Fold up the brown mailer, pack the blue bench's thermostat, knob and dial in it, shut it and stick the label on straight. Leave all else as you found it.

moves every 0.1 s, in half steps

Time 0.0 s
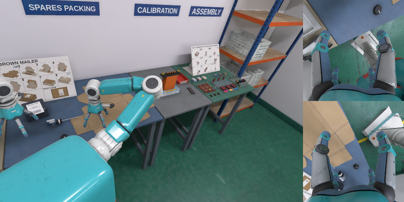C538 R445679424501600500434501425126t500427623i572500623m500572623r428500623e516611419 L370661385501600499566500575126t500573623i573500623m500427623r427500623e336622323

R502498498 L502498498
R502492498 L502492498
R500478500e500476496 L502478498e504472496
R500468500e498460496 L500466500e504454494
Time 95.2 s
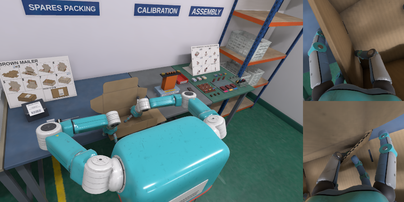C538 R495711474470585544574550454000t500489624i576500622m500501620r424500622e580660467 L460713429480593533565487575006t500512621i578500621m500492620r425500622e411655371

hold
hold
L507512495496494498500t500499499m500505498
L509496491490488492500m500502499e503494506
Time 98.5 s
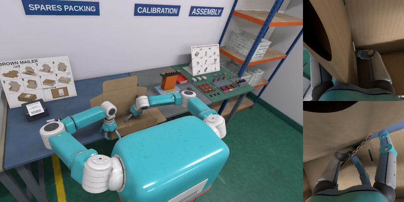C538 R495711474473588540575545452000t500491624i576500622m500502620r424500622e580658467 L465714422506599489544508590008t500512621i577500621m500490621r425500622e413657374

R498498499498500499500t500529478m500469469
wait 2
R498498499 Lm500506497
L501502498t500499499i499500500m500502499
Lt500501500i500500501m500499500
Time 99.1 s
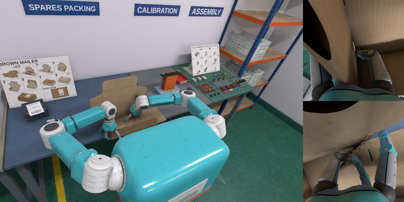C538 R494711475474588539576544452000t500491624i576500622m500502620r424500622e579658467 L465714422506599488544508590009t500512621i577500621m500490621r425500622e413657374

Lt500502500i500500501m500498500
Lt500503500i499500500m500497500
hold
Rm500469468 Lt500502500i499500500m500497500r498500499
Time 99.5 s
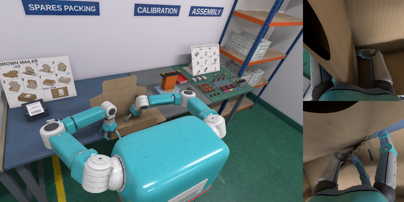C538 R494711474474588539576544452000t500491624i576500622m500502620r424500622e579658467 L465714422506599488544508590015t500516621i577500621m500487621r425500622e413657374

L500502500i501500499m500498500
hold
Lt500505502i519500488m500501501r480500487
Lt500501501i518500489m500501500r481500488
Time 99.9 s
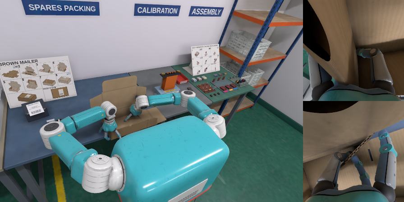C538 R494711474474588539576544452000t500491624i576500622m500502620r424500622e579658467 L465714422506599488544508590019t500518622i586500616m500485622r415500617e413657374

Lt500497499i511500493m500506497r488500492
Lt500493498i497500502m500510495r503500502
Lt500494497i494500505r505500504
Lt500495498i496500503r505500504
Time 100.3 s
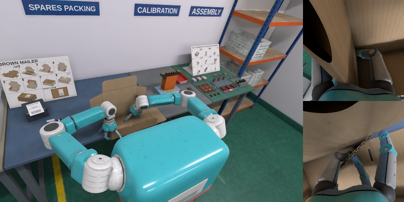C538 R494711474474588539576544452000t500491624i576500622m500502620r424500622e579658467 L465714422506599488544508590011t500514620i587500616m500489620r411500614e413657374

Li499500501m500508496r506500504
Li499500501
L502504501r506500504
Rm500468467 L502510501496500498500t500497499i498500501r506500503
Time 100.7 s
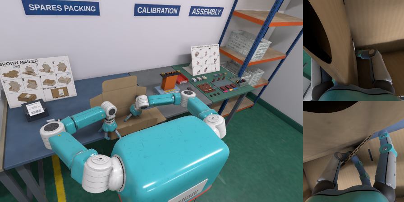C538 R494711474474588539576544452000t500491624i576500622m500502620r424500622e579658467 L465714422506599488544508590010t500513620i586500617m500490620r417500618e413657374

L501518498m500508496r506500503
R500498500 L501528498495500497500r505500503
L502534496492500498500t500497499i497500502r505500502
L502534496i496500502r504500502
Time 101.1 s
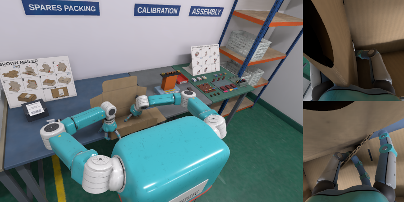C538 R495710474474588539576544452000t500491624i576500622m500501620r424500622e579658467 L465715422507599489544507590009t500512620i585500618m500489620r423500621e413657374

hold
Li497500502
Li495500502
L502534496i495500503
L502538496i497500502
